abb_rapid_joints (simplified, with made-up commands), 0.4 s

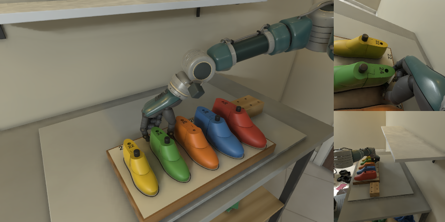R joints 110 48 -117 110 98 -37 10, 515 -53 858, -8 7 -99, 64 76 0, 24, tips 15 20 124, 15 74 126, 7 44 74, -10 40 66, -21 39 59. Torso joints 559. Base. Camera 167 221 1226, 63 -56 -54, -67 -74 -1
MoveAbsJ [110.1,47.7,-116.9,110.0,98.4,-37.2,10.4], v10, fine, tool0;
g_MoveTo 24.2;
Set_thumb [14.6,19.7,124.5];
Set_index [15.1,74.2,125.7];
Set_middle [6.6,43.6,73.9];
Set_ring [-10.0,39.9,65.9];
Set_little [-20.9,38.9,59.4];
Set_torso [558.8];
Set_base [0.0,0.0,0.0];

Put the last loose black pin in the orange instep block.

MoveAbsJ [109.2,47.1,-116.0,108.3,100.1,-37.7,7.8], v20, fine, tool0;
g_MoveTo 14.4;
Set_thumb [14.6,25.7,124.5];
Set_index [15.1,66.6,125.2];
Set_middle [6.6,43.5,73.6];
Set_ring [-10.0,39.9,66.1];
Set_little [-21.4,38.9,58.9];
Set_base [0.0,0.2,0.0];
